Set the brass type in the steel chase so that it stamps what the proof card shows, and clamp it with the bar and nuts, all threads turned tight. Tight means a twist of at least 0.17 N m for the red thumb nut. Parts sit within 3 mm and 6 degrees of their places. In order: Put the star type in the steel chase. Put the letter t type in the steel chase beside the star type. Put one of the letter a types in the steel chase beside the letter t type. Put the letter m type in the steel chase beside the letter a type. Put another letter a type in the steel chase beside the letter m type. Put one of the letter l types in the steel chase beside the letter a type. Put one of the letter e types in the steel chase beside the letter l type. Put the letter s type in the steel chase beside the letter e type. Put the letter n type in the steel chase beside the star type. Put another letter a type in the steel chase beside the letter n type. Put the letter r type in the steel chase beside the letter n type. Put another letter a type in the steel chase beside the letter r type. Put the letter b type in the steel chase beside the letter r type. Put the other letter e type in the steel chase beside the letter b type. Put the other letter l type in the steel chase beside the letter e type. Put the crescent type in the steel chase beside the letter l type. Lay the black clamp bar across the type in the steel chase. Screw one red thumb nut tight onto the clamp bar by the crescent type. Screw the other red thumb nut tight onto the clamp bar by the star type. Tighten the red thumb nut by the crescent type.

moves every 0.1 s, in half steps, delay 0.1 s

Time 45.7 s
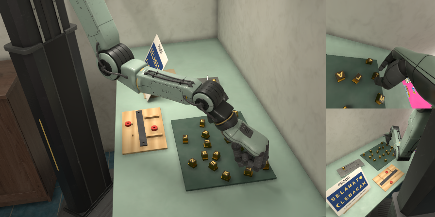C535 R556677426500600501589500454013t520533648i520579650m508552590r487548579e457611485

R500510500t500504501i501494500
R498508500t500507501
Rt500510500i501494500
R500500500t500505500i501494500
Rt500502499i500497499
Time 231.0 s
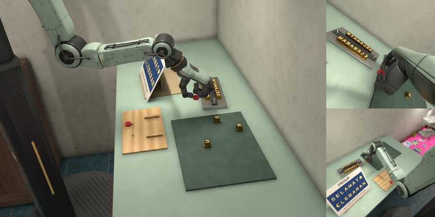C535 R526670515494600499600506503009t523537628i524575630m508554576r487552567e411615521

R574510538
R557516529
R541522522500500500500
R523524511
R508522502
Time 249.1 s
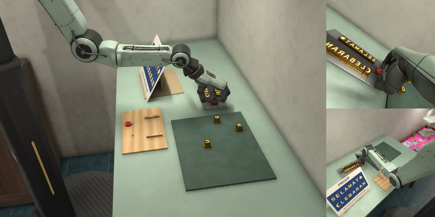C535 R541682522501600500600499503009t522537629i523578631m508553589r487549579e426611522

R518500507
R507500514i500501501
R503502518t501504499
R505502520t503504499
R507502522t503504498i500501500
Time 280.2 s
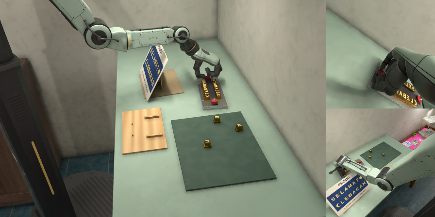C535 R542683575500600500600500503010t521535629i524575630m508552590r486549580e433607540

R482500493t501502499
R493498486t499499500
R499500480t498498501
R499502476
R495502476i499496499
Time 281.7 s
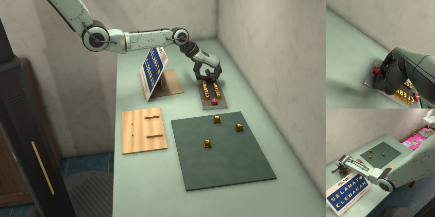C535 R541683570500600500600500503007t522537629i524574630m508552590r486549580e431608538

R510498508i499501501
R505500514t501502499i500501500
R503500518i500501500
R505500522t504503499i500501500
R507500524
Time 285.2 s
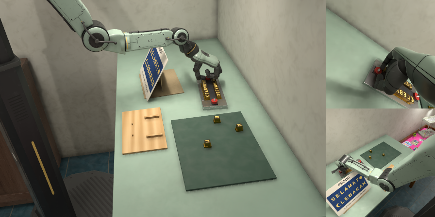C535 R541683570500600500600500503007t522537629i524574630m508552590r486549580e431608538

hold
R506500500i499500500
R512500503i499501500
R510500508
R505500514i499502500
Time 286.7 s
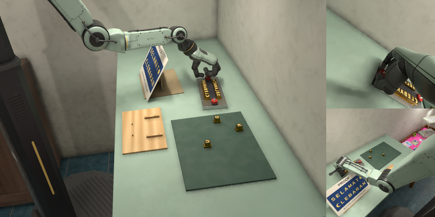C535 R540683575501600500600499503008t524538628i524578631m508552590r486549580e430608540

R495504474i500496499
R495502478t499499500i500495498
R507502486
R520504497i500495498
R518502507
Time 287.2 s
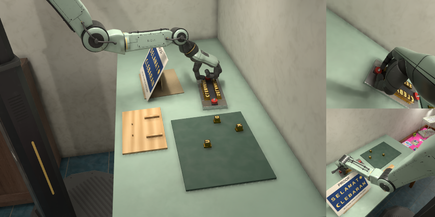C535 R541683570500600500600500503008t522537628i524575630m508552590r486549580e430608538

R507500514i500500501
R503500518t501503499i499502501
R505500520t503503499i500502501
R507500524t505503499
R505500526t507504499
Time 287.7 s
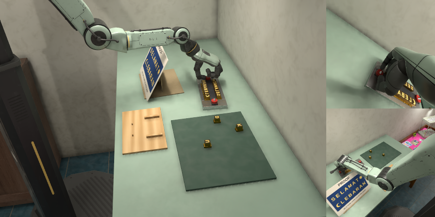C535 R542683573500600500600500503010t517535629i524575631m508552590r486549580e433607539

R495502518t507504499
R484504507t505505499
R482502493t500501500
R493498484t498499500
R499498480
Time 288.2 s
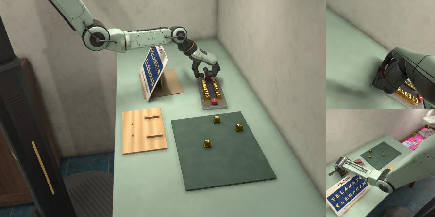C535 R540683576501600500600499503007t525539628i524578631m508552590r486549580e430608540

R497502478t498498500
R495504478i500496498
R495504480i500495498
R499504486
R506504494i500495499
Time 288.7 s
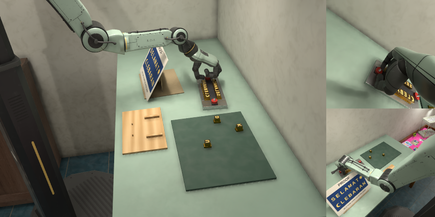C535 R540682571501600500600499503009t522537628i523578631m508552590r486549580e430609538

hold
hold
R500500500
hold
R500500500i499500500
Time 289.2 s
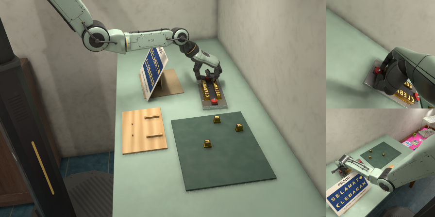C535 R541683570500600500600500503007t522537628i524574630m508552590r486549580e431608538

R508500500
R514500501
R510498506i499501500
R505500514
R505500520t501503499i500502501
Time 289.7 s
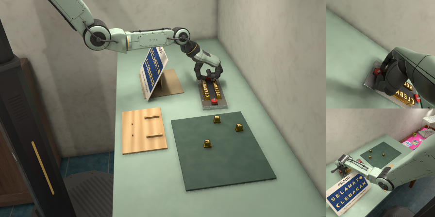C535 R542683571500600500600500503009t521535630i524574630m508552590r486549580e432607539

R505500522t503503499
R507500524t505503499
R505500524t507504499
R495502518t507504499
R484504507t505505498
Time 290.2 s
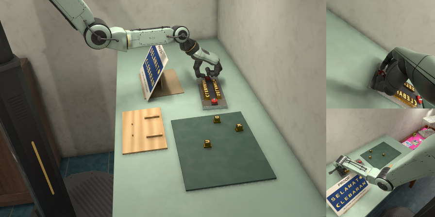C535 R542682575500600500600500503009t522536629i524576631m508552590r486549580e433607540

R484502493t500501500
R493500486t498499500
R497498480
R497502478i499497498
R495504478i500495498
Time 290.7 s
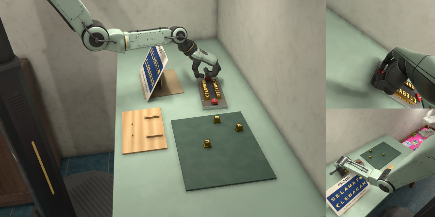C535 R540682574501600500600499503009t523538628i524579632m508552590r486549580e430608539

R495502480t499499500i500495498
R507504486i500495498
R520504495i500495498
R518502507i500497499
R507500514t500501500i500500501
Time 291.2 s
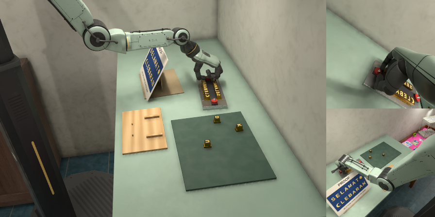C535 R542683570500600500600500503010t522535629i524574629m508552590r486549580e432608538

R503500518t501503499i499502501
R505500522t503503499i500502501
R507500524
R507500524t507504499
R495502518t507504499
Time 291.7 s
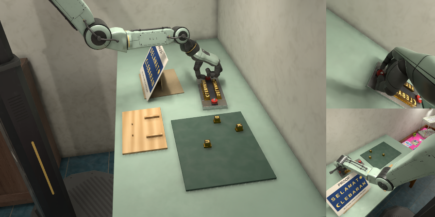C535 R542683574500600500600500503010t519535629i524575630m508552590r486549580e433607540

R483502511t507505499
R484502495t501502499
R493500484t498499500
R497500480
R497502478i499497499
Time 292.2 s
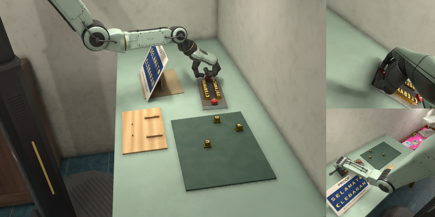C535 R540683575501600500600499503008t524538628i524579632m508552590r486549580e430608540

R495502476
R495502480i500495498
R507504486
R520504495i500495498
R518502507i500497499
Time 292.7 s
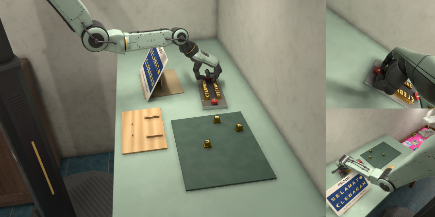C535 R541683570500600500600500503007t523537628i524575630m508552590r486549580e430608538

R507498514i500500501
R503500518t501503499i500502501
R505500522t502503499
R507500524t504503499
R507500524t506504499
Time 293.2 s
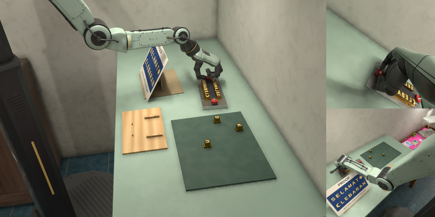C535 R542683573500600500600500503010t517535629i524575631m508552590r486549580e433607539

R495502518t507504499
R484504509t507505499
R484502495t502502499
R493500486t498499500
R497500480
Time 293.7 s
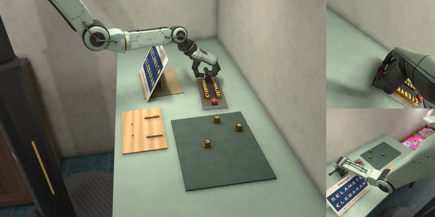C535 R540683576501600500600499503007t525539628i524577631m508552590r486549580e430608540

R497502478
R495502476i499496498
R495502480i500495498
R501504486
R506504494i500495499
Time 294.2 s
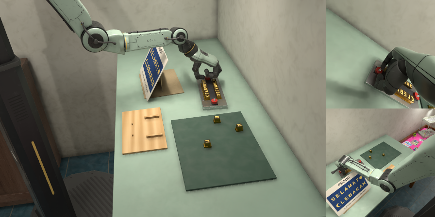C535 R540682571501600500600499503009t523537628i523577631m508552590r486549580e430609538

R506502500
hold
R500500500
hold
R502500500
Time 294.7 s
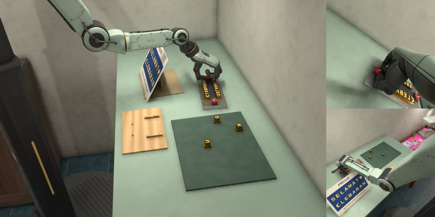C535 R541683570500600500600500503007t523537628i524574630m508552590r486549580e431608538

R508500500i499500500
R512500501
R510500506i500502501
R505500514
R505500520
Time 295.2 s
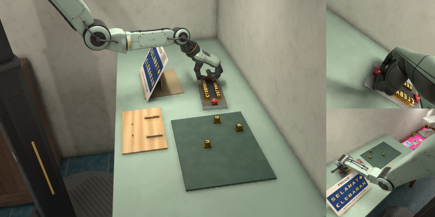C535 R542683571500600500600500503009t521535629i524575630m508552590r486549580e432607539

R505500522
R507500524t505503499
R507502524
R495504518t507504499
R484504509
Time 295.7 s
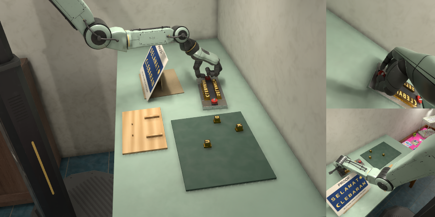C535 R541683575500600500600500503009t522535629i524575631m508552590r486549580e433607540

R484502493t501501500
R493498484t498499500
R497500480
R497502478t498499500
R495504474i499496498
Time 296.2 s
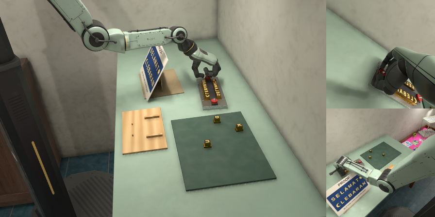C535 R540682574501600500600499503009t523538628i524579632m508552590r486549580e430608539

R495502476i499495498
R507502486i500495498
R520504497
R518502507i500497499
R507500514i500501501
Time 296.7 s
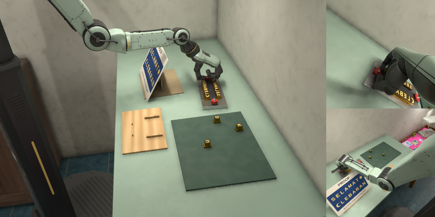C535 R542683570500600500600500503010t521534629i524574630m508552590r486549580e432608538

R503500518t502503499
R503500522t504503499
R505500524t506503499i500501500
R505500524t507504499
R493500522t508504498
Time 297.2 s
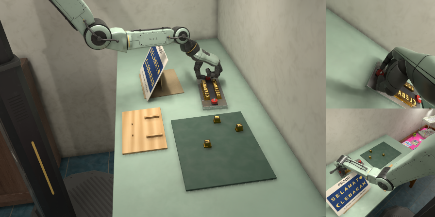C535 R542683574500600500600500503010t519535629i524575631m508552590r486549580e433607540

R482502509t506505498
R484502493t501501499
R495500484t498499501
R499500478t497498501
R499500472
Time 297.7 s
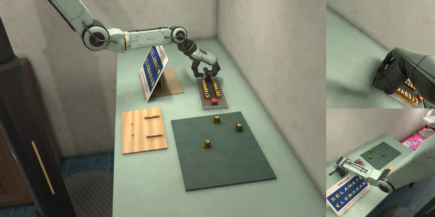C535 R539683576501600500600499504007t524538628i525577631m508552590r486549580e430608540

R498500466
R498500460
R510500464i498498499
R523500473
R518500493i498498499
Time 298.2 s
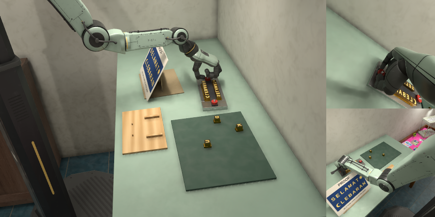C535 R541683571500600500600500504009t523536629i524576630m508552590r486549580e431608538

R509500514t497503499i499499500
R505504520i500500501
R507502520500500500500t499505498i500501500
R509502522
R507500522t503506498
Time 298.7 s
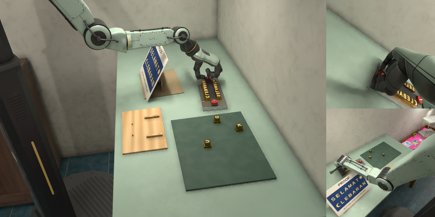C535 R542683573500600500600500503011t519534630i524576631m508552590r486549580e433607539

R493498516
R478500503t502504499
R480500489t501499500
R493498484t500498501
R503500482
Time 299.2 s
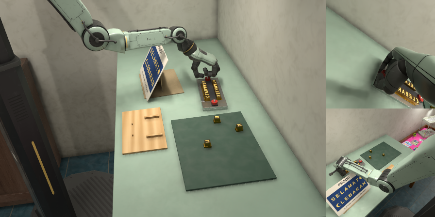C535 R539683575500600500600500503006t523539628i524576630m508552590r486549580e430608540

R503502480
R499500476t500499500i499500501
R498498468
R506500468i498501501
R512502471
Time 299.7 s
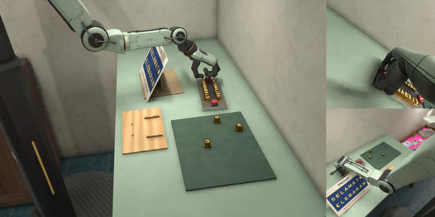C535 R539683574501600500600499505007t522537628i525575630m508552590r486549580e429609539

R511500475
Ri498504502
Ri499501500
R500500502t498501500
R500502508t498499500i499501500
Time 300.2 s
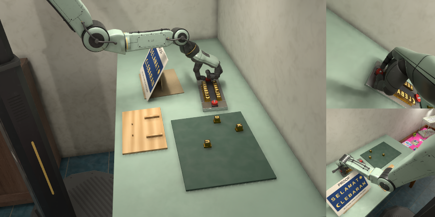C535 R541683569500600500600500503009t523536629i523577631m508552590r486549580e431608538

Rt499497501i500503500
R500500502t500496500
Ri500502499
R500500500500496500500t501499499
R500500500500480500500
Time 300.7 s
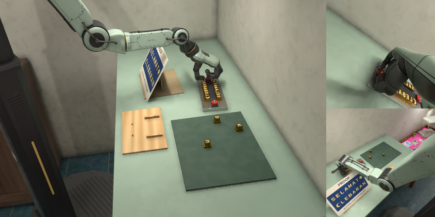C535 R541683571500600500600500503015t521532629i523579631m508552590r486549580e431608538

R502500498500464500500
R502498498500456500500
R502498498500454500500
R502498500502454500500
R500498500502454500500t500501500i500499500
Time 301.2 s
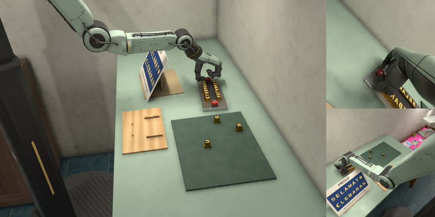C535 R541683570500600499592500539014t522533628i523580630m508552590r486549580e433608535

R500500500502470500500t500504500i500496500
Ri500495500
Rt500504500i501495500
Rt500498500i501495500
Rt500500499i500499499
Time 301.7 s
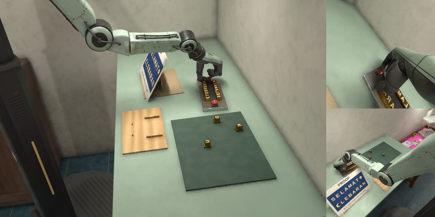C535 R541682570501600500584499555009t522536629i524574630m508552590r486549580e436606534

Rt500502499i500498499m500500498r500500498
Rt500504499i500497499m500500497r500500497
hold
R500500500t501504499i501496499m500500498r500500498
Rt500505499i501495498m500500498r500501498
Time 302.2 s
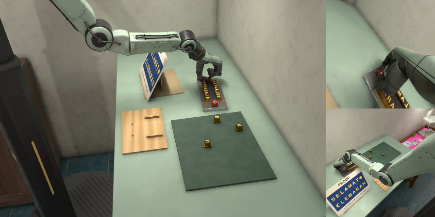C535 R542682571501600500584499555009t522536629i524574631m508553586r487549577e436606534

Rt500506498i501494497m500500497r500501497
Ri501493497m500500496r500500497
R500502500500502500500t500507497m500500496r500500497
R500502500500508500500t501508497m500500496r500501497
R500502500500514500500i502492496r500501497
R500502500500518500500t501509497i501491496m500501498r500501498
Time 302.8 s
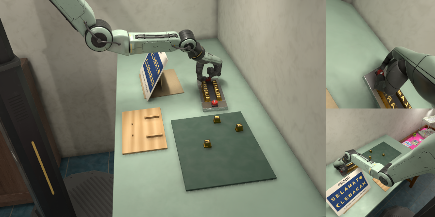C535 R541682571500600500586499551008t521536629i524574631m508553580r486550572e436606534

R500502500500522500500t502509496
R500502500500524500500t503510496i502490495
R500502498498526500500m500500501
R500502498498528500500t504511495i502489495r500500501
R500502500500528500500t504512495
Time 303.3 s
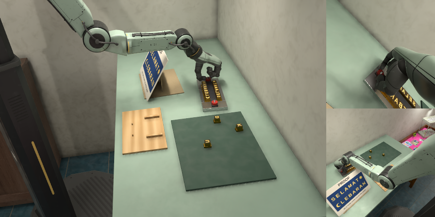C535 R542682570500600500595500531008t520536629i525573630m508553580r486551570e433608535

R500502500500530500500i501488495
R500502500500532500500t505513494
R500502500500532500500
R500504500500532500500t506514493i502487493m500500499r500500499
R500504500498534500500
